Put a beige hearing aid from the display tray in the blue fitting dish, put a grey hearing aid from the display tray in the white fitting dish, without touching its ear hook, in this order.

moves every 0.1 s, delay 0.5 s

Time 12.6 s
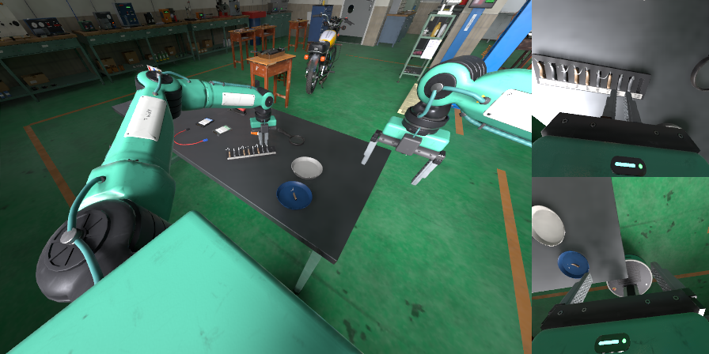C546 R582582331499600500577500436110e629532250 L500627428501600500598499518014e433547368

L500519498
L500515499
L500510498
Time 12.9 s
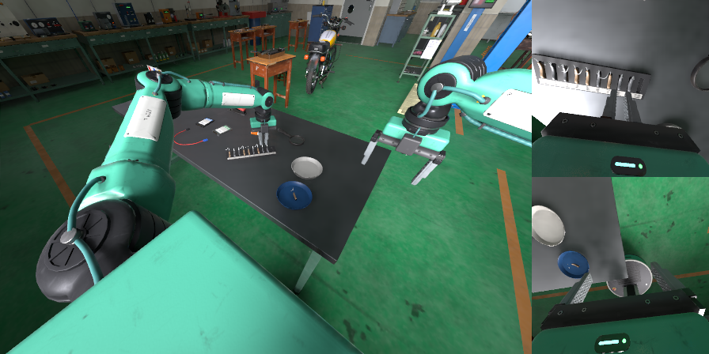C546 R582582331499600500577500436110e629532250 L500627428501600500598499518014e433547368

L500504498
hold
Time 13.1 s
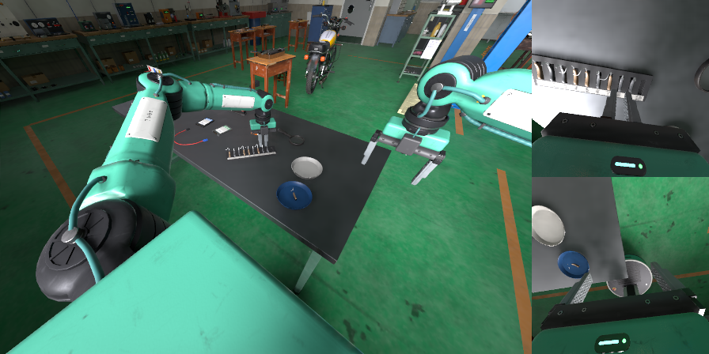C546 R582582331499600500577500436110e629532251 L500631428501600500598499518014e433549368

hold
hold
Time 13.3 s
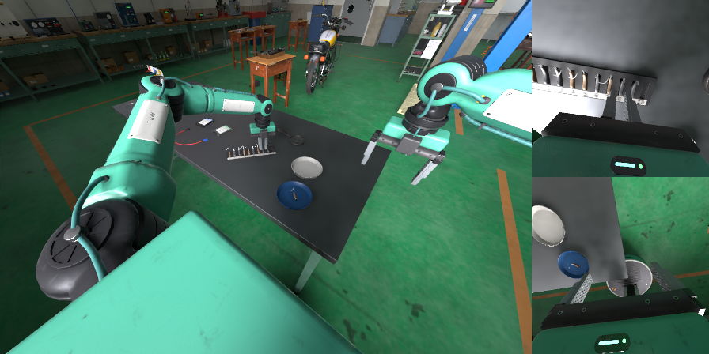C546 R582582331499600500577500436110e629532250 L500636428501600500598499518014e434551369

hold
hold
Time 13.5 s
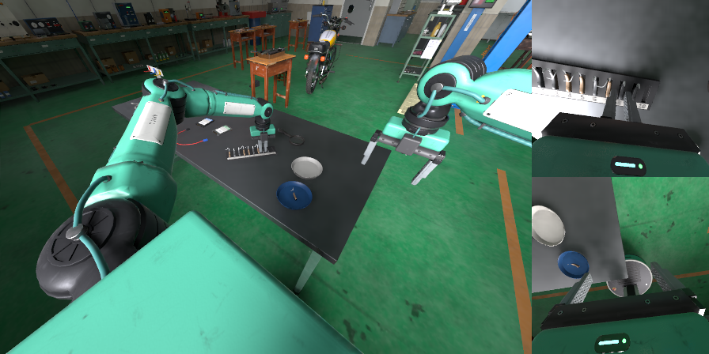C546 R582582331499600500577500436110e629532250 L499638428501600500598499518014e434552369

hold
L501498498
hold
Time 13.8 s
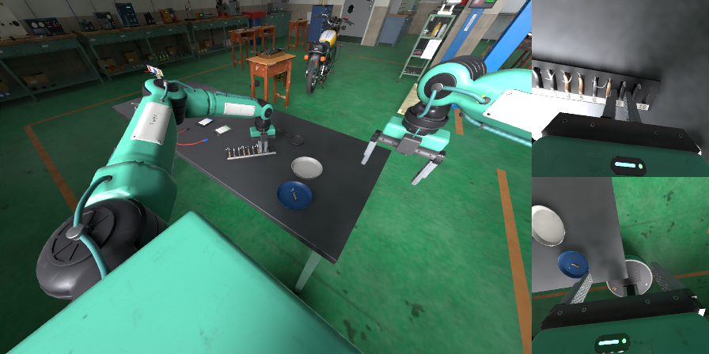C546 R582582331499600500577500436110e629532250 L500638428501600500598499518014e434552369

hold
L500498499
hold
L500498499501500500497
hold
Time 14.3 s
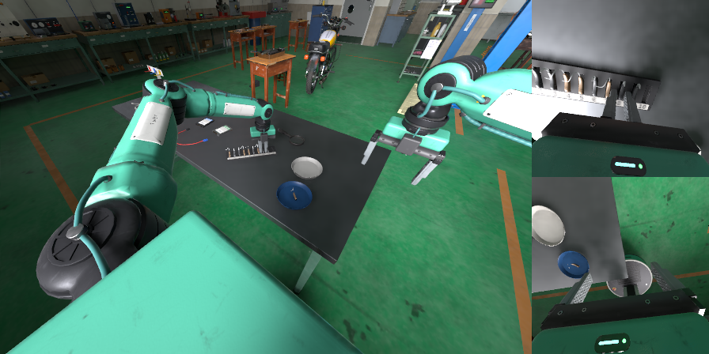C546 R582582331499600500577500436110e629532250 L500638428501600500598499518014e434552369

L500498498500500500497
hold
L500499499500500500497
hold
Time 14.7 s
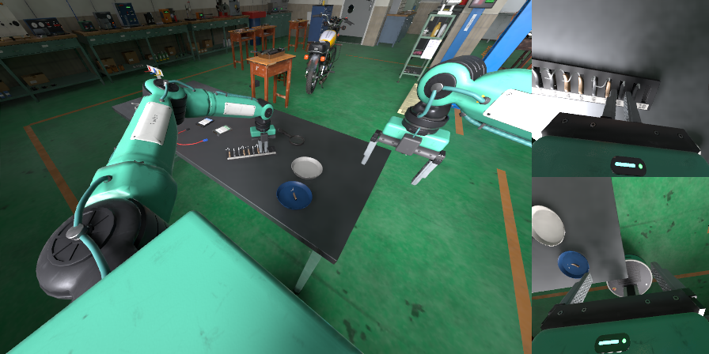C546 R582582331499600500577500436110e629532250 L500638428501600501598499518011e434551369

L500497499
L500491498
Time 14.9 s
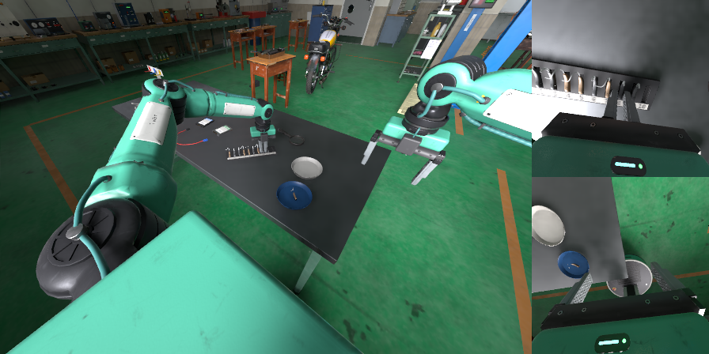C546 R582582331499600500577500436110e629532250 L500638428501600501598499518008e434551369

L500483498e502492500
L503471497e501487499
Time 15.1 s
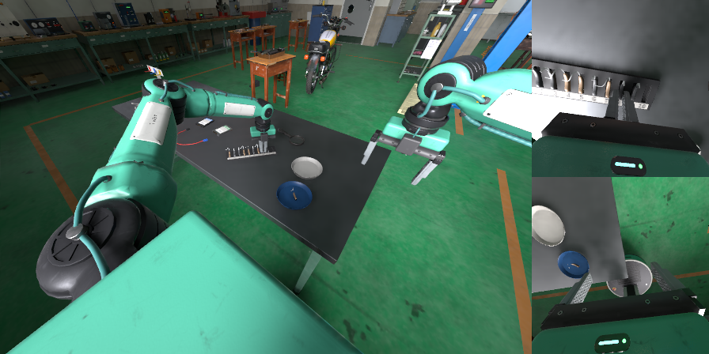C546 R582582331499600500577500436110e629532250 L500638428501600501598499518007e434552369

L508463493e502484499
L522469484e509488501
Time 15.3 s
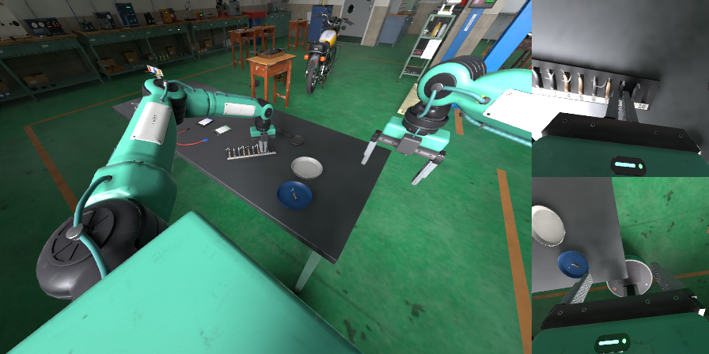C546 R582582331499600500577500436110e629532250 L500638428501600501598499518007e434551369

L537482474e518492503
L545493470e527495505
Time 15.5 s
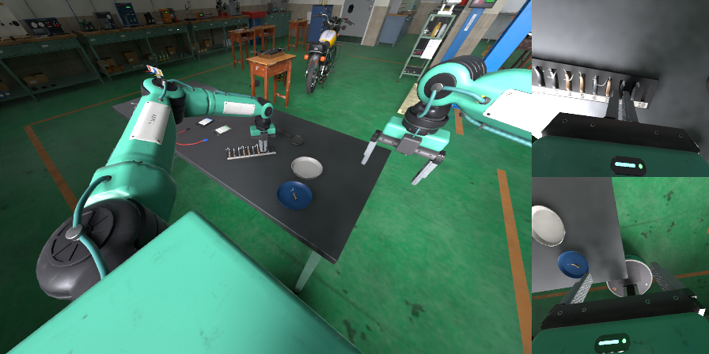C546 R582582331499600500577500436110e629531250 L500633428501600501598499518007e433549368

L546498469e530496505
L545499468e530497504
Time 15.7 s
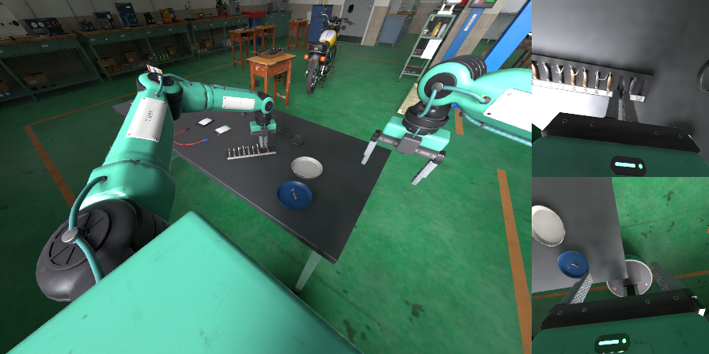C546 R582582331499600500577500436110e629532250 L501627427501600501598499518007e432546368

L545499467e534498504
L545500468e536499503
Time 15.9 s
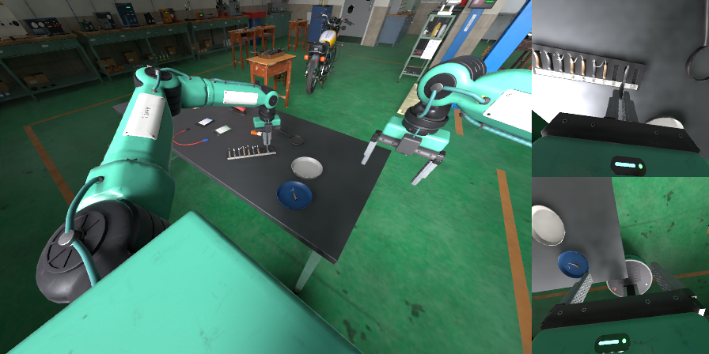C546 R582582331499600500577500436110e629532251 L512622420501600501598499518007e435544368

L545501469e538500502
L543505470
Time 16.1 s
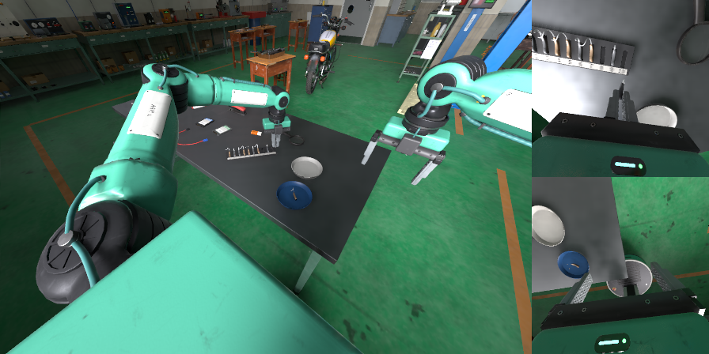C546 R582582331499600500577500436110e629532251 L519622415500600501598499518007e441542369

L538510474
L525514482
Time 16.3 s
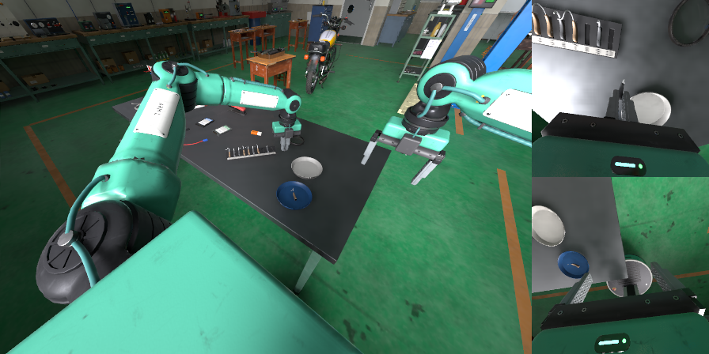C546 R582582331499600500577500436110e629532251 L529622408500600501598500519007e447541370

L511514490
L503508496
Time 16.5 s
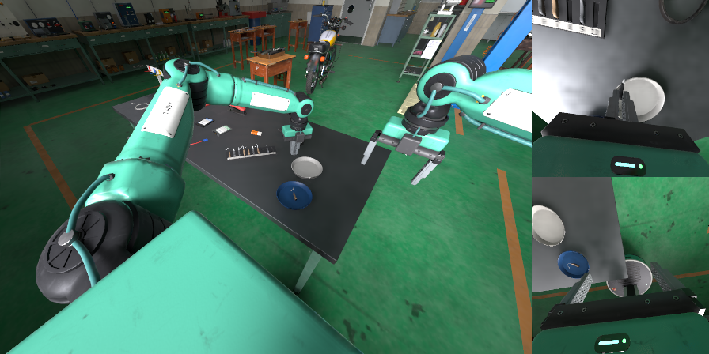C546 R582582331499600500577500436110e628532251 L541623400500600501598500518007e455541370

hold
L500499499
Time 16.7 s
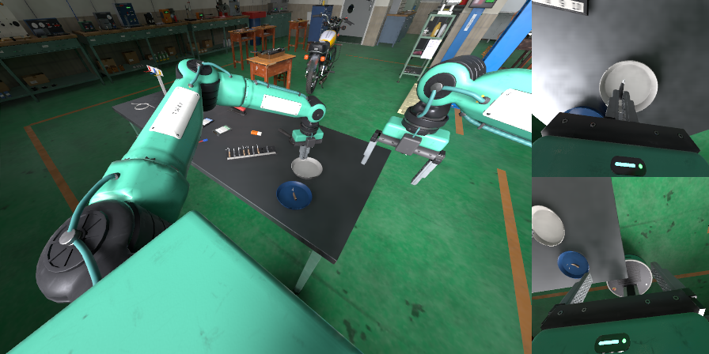C546 R582582331499600500577500436110e628532251 L547625396500600501598500518007e462542370

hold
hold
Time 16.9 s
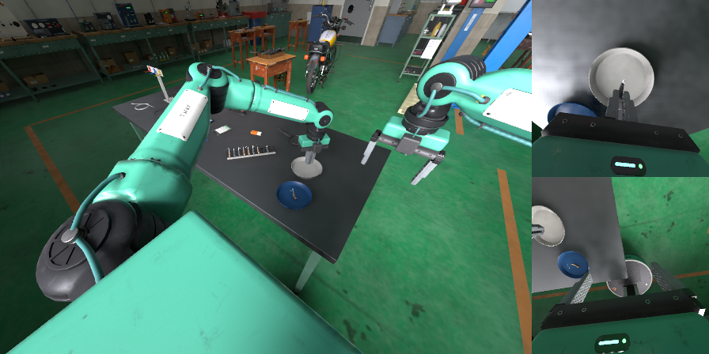C546 R582582331499600500577500436110e628532251 L550629393500600501598500518007e464544370

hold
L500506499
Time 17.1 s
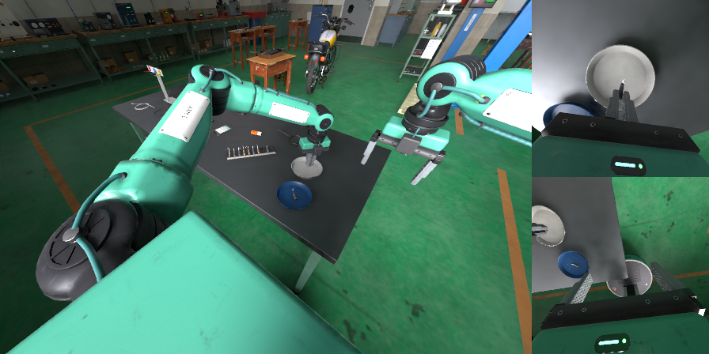C546 R582582331499600500577500436110e628532251 L550629393500600501598499518007e465544370

L500513499e507506500
L500515498
L500512498
L499509499
